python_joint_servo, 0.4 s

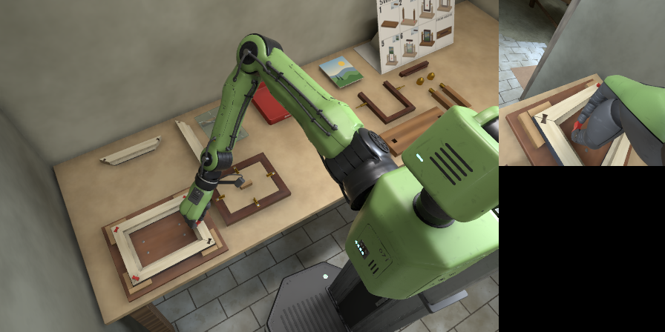R joints -49 102 116 -8 75, 398 -343 917, 8 -3 -100, 84 54 5, 4, tips 15 34 124, 16 61 125, 6 45 64, -10 42 57. Torso joints 753. Base. Camera 437 134 1922, -21 -50 -84, -92 38 1
arm.servo_j([-0.862, 1.783, 2.022, -0.137, 1.302])
arm.gripper.move(0.004)
arm.move_thumb(0.015, 0.034, 0.124)
arm.move_index(0.016, 0.061, 0.125)
arm.move_middle(0.006, 0.045, 0.064)
arm.move_ring(-0.010, 0.042, 0.057)
torso.move(0.753)
base.move(0.000, 0.000, 0.000)

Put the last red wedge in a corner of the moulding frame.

arm.servo_j([-0.890, 1.940, 2.023, 0.037, 1.273])
arm.gripper.move(0.000)
arm.move_thumb(0.016, 0.042, 0.122)
arm.move_index(0.016, 0.055, 0.124)
